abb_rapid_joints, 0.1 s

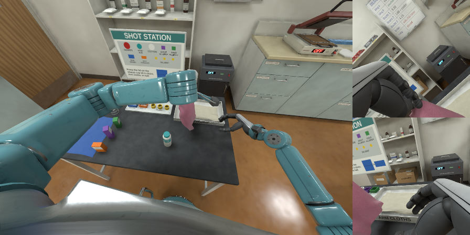R joints 20 32 -23 97 67 -42 30, 513 -131 123, 1 81 -59, 100 -1 1, 46, tips 15 17 124, 21 77 126, 4 77 126. L joints 74 20 -72 118 16 -105 77, 512 47 301, 37 2 -93, -93 -5 -37, 0, tips 11 -49 120, 20 -39 121, 4 -58 124. Torso joints 358. Base. Camera 125 17 608, 61 14 -78, 22 -98 0
T_ROB_R: MoveAbsJ [19.8,32.1,-22.8,96.8,67.0,-41.8,30.0], vmax, fine, tool0;
T_ROB_R: g_MoveTo 45.8;
T_ROB_R: Set_thumb [15.2,16.6,124.4];
T_ROB_R: Set_index [21.4,77.5,125.6];
T_ROB_R: Set_middle [3.7,77.3,125.6];
T_ROB_L: MoveAbsJ [74.1,20.2,-71.5,118.5,15.7,-104.6,76.9], vmax, fine, tool0;
T_ROB_L: g_MoveTo 0.0;
T_ROB_L: Set_thumb [10.7,-48.8,119.6];
T_ROB_L: Set_index [20.1,-38.7,121.0];
T_ROB_L: Set_middle [4.4,-58.2,123.8];
Set_torso [358.2];
Set_base [0.0,0.0,0.0];

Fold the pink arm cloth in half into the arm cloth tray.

T_ROB_R: MoveAbsJ [19.6,32.1,-22.8,96.3,68.7,-41.5,28.6], vmax, fine, tool0;
T_ROB_R: g_MoveTo 46.2;
T_ROB_R: Set_thumb [15.1,17.2,124.4];
T_ROB_R: Set_index [21.3,77.7,125.6];
T_ROB_R: Set_middle [3.7,77.4,125.6];
T_ROB_L: MoveAbsJ [74.1,20.2,-71.4,118.8,15.8,-104.9,77.0], vmax, fine, tool0;
T_ROB_L: Set_thumb [19.0,-69.2,108.6];
T_ROB_L: Set_index [17.5,-24.8,112.6];
T_ROB_L: Set_middle [4.7,-50.1,120.8];
Set_base [0.0,0.1,0.0];
